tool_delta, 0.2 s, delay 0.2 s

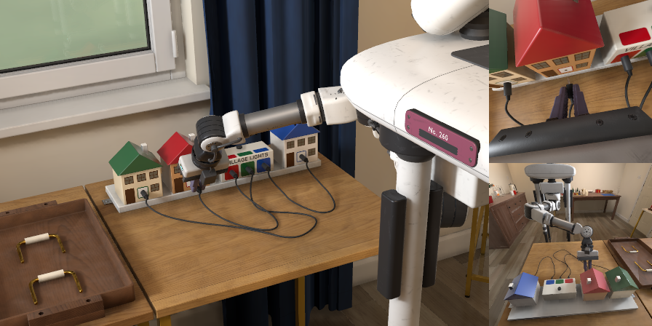R -149 827 1655, -22 82 52, 91 -1 41, 12. Base. Camera 878, -2 42 91, 100 4 0

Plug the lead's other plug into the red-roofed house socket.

R501499501500500500489 B500500500
